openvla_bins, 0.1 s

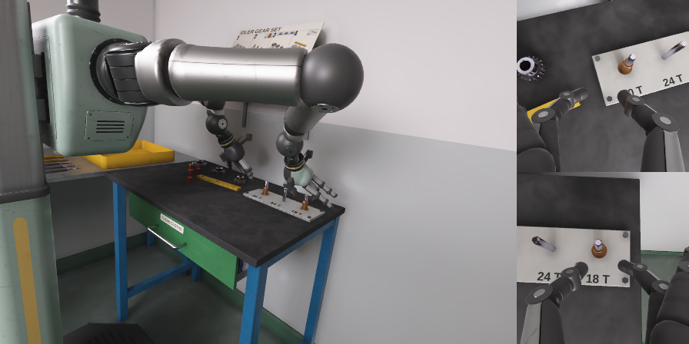R 153 78 903, 28 68 68, 83 18 -52, 38, tips 0 -29 145, 23 100 132, 0 27 146, -23 102 129. L -46 5 1043, 42 74 53, 50 29 -81, 37, tips 0 28 145, 23 -102 129, 0 -27 147, -23 -102 129. Base. Camera 1153, 11 -96 -25

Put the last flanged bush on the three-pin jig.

127 125 122 128 126 128 79 128 128 128 128 128 128 128 128 128 128 128 128 118 125 133 129 127 128 76 128 128 128 128 128 128 128 128 128 128 128 128 128 128 128
